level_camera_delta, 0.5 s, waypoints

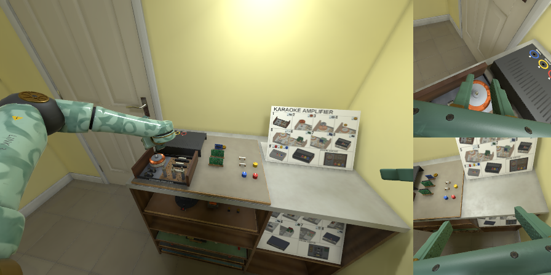R 407 204 185, 2 71 70, 100 0 -3, 110. L -253 390 550, -48 67 57, 77 0 64, 30. Base. Head 22 33. Camera 1383, 0 54 84, 100 0 0

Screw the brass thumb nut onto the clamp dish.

R500500500 L500500500500500500500 B517499510
